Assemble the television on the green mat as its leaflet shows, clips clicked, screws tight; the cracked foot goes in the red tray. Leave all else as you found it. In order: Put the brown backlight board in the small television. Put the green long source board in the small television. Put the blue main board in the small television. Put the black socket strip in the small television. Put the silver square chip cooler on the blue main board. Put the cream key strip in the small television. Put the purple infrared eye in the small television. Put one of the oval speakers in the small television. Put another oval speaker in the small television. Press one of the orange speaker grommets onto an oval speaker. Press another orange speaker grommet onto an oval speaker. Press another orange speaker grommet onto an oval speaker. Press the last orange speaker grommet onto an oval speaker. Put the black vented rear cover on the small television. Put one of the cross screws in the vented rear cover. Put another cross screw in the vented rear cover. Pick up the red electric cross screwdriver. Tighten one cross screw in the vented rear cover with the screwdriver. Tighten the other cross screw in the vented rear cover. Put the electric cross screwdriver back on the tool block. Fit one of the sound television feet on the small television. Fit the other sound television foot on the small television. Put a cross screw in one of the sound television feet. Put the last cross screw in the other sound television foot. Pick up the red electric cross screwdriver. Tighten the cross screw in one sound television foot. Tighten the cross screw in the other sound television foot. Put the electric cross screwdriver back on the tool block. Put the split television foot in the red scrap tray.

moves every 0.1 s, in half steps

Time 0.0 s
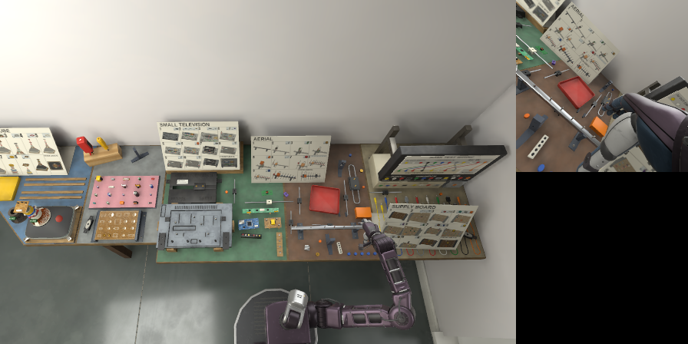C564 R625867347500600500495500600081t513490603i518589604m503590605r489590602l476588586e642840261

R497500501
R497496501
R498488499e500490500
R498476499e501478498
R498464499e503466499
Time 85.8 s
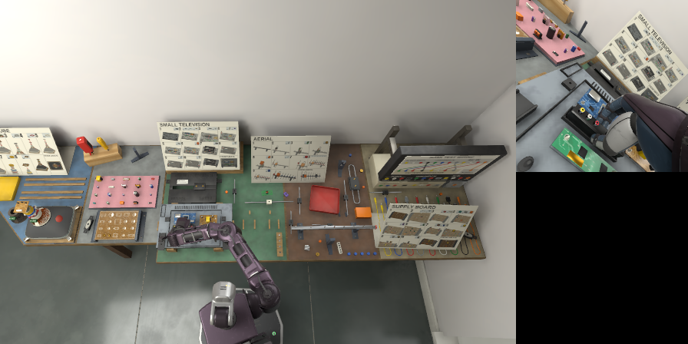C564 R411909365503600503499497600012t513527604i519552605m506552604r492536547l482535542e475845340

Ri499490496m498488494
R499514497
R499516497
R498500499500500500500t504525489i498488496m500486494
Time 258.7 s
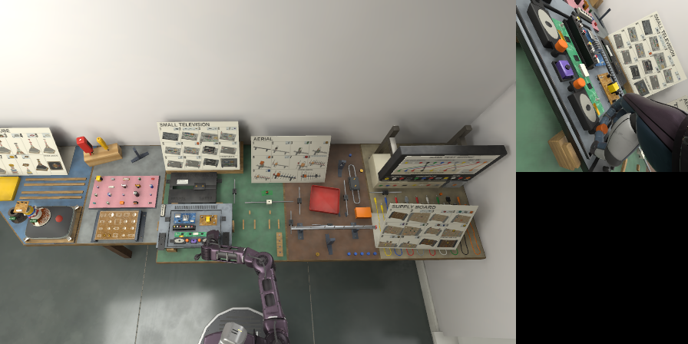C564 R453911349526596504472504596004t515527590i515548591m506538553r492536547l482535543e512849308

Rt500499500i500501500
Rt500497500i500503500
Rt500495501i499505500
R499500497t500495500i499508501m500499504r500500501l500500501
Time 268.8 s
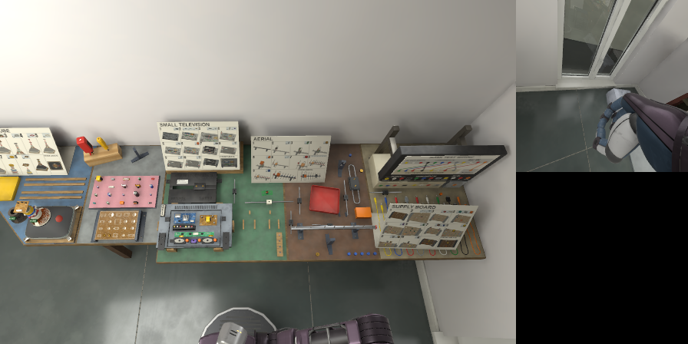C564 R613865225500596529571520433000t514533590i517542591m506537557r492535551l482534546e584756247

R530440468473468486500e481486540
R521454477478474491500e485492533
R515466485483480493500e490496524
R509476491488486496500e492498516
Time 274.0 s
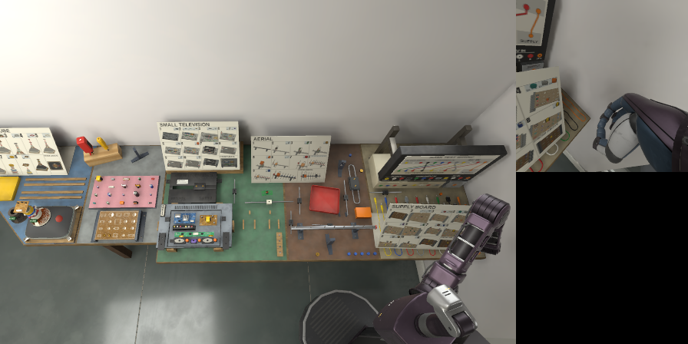C564 R748853335498600510598501520000t514533590i517542591m506537557r492535551l482534546e692753335

B490442536
B490444534
B491445533
B491448532
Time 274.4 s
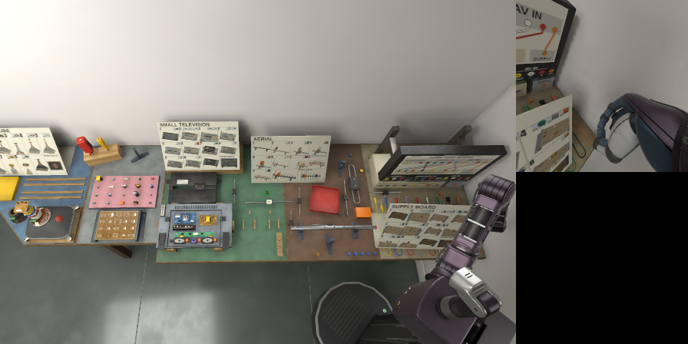C564 R758853358497600509595500530000t514533590i517542591m506537557r492535551l482534546e703753353

B492451531
B492453529
B492455527
B492458526
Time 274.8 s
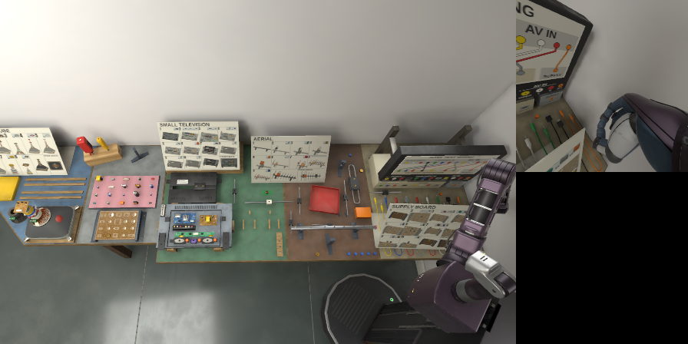C564 R765853378496600509593500538000t514533590i517542591m506537557r492535551l482534546e710753369

B493461524
B494464522
B494467520
B494471518
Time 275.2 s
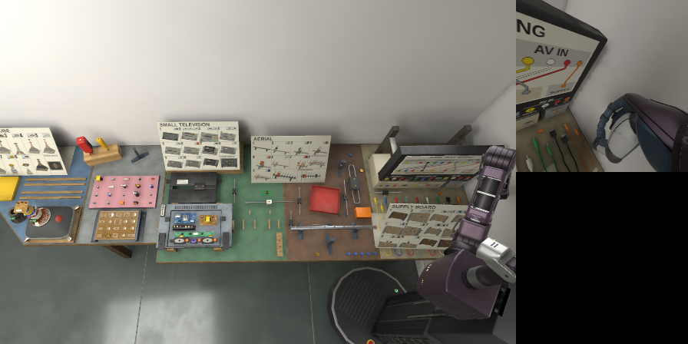C564 R769853394495600508590501544000t514533590i517542591m506537557r492535551l482534546e715753381

B495475516
B496478513
B497481511
B497485509
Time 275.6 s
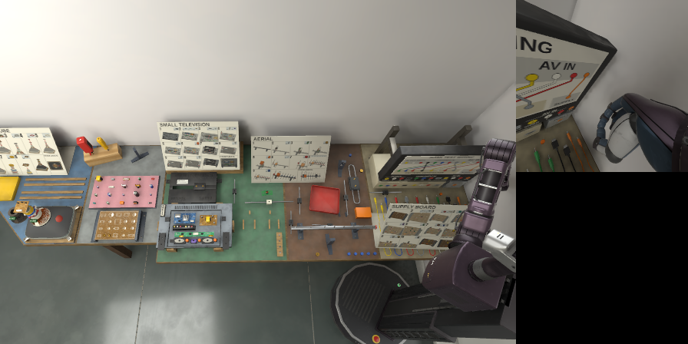C564 R771853403495600508588500547000t514533590i517542591m506537557r492535551l482534546e718753389

B498489507
B498493505
B499496503
hold
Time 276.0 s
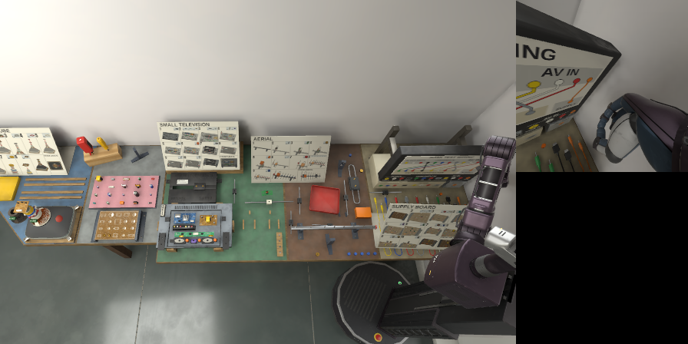C564 R771853406495600508588500548000t514533590i517542591m506537557r492535551l482534546e719753392

hold
hold
hold
hold
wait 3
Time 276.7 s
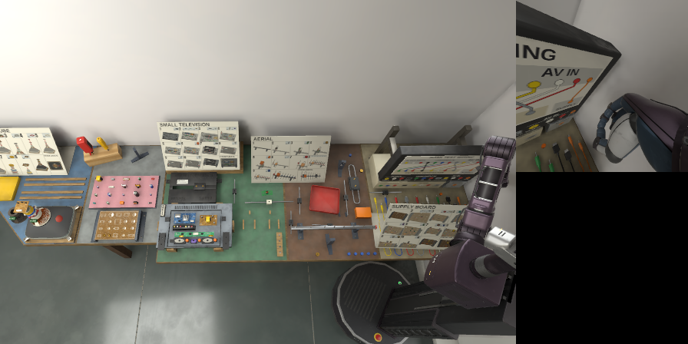C564 R771853406495600508588500548000t514533590i517542591m506537557r492535551l482534546e719753392

R494504508
R488510519502502501500t500498500i499502501m500500502r500500501l500500501
R481522537504504502500t500492501i498510501m500500504r500500502l501499502
R476534551506506501500t500489500i498515501m499500505l500499503
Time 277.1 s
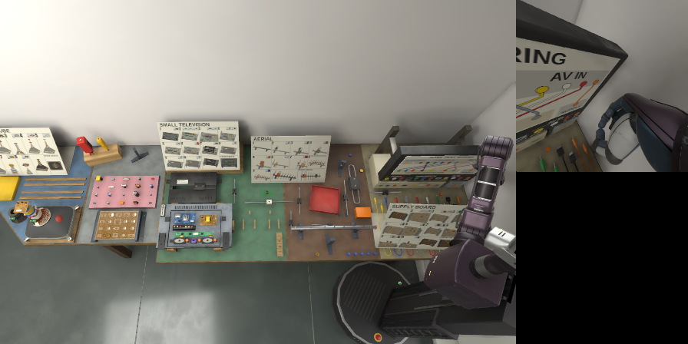C564 R769856411494599510588501547001t514529590i516548591m506537559r492535552l482533547e717755394

R476550551t500490500i498513500r500500502l500500502
R481564542504504502500m500500502r500500502l500500501
R487574525t500498500i499502500l500500501
R494578512
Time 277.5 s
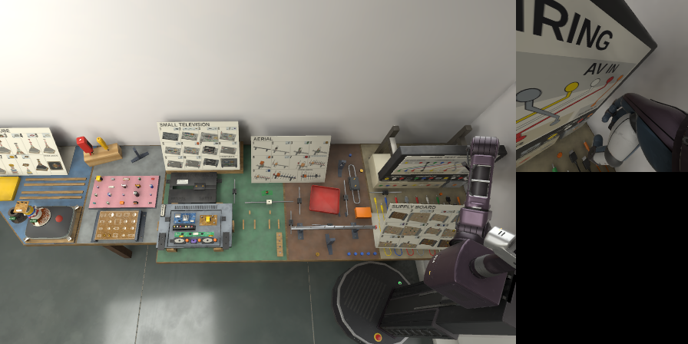C564 R766867418494599512590500545013t514521590i514558591m505537562r492535554l482533549e716766400

R495580504r500500501l500500501
R496576503503500499500
R497560501r500499501e525554513
R498540499e525530504
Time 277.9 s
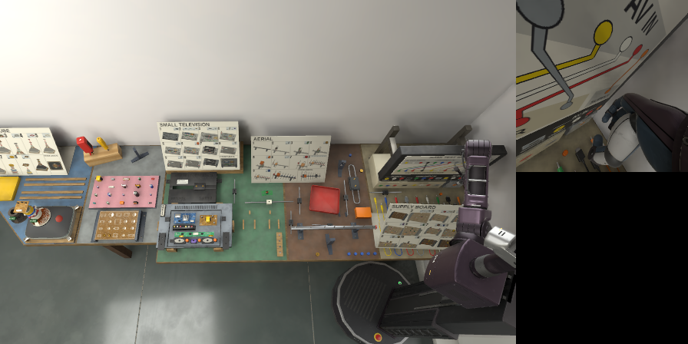C564 R765882419494599513590500544013t514521590i514557592m505537562r492534555l482533550e719779404

R498520499
hold
hold
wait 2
R499502497
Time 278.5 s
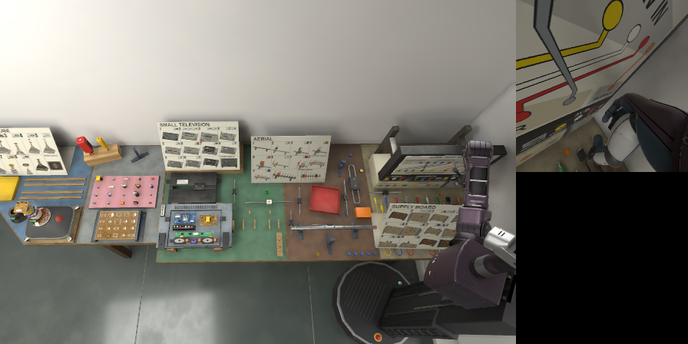C564 R765884419494599513590500545013t514521590i514557592m505537562r492534555l482533550e721781404

R499512497e500514500
R499528497e500530500
R498542499e500546500
R498554499e502556501
